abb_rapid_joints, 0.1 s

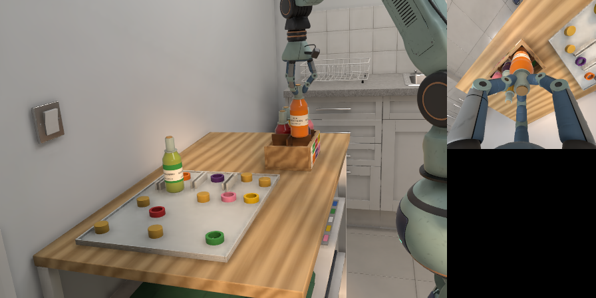R joints 42 21 89 4 66 -61, 385 -344 256, 1 0 -100, 96 29 0, 19, tips 0 -17 145, 16 10 146, -14 9 146. Torso joints 304. Base. Camera 127 1021 478, 34 -90 -28, -94 -34 -8
MoveAbsJ [42.4,21.2,88.7,4.4,65.7,-60.9], vmax, fine, tool0;
g_MoveTo 19.0;
Set_thumb [0.0,-17.2,145.3];
Set_index [15.7,9.6,145.6];
Set_middle [-14.5,8.7,145.6];
Set_torso [304.4];
Set_base [0.0,0.0,0.0];

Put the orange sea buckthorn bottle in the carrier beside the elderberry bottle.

MoveAbsJ [42.5,22.1,90.5,5.1,62.9,-61.5], vmax, fine, tool0;
g_MoveTo 22.3;
Set_thumb [0.0,10.9,127.3];
Set_index [-20.0,-11.5,115.3];
Set_middle [20.7,-11.9,115.3];
Set_base [-0.1,-0.2,0.0];
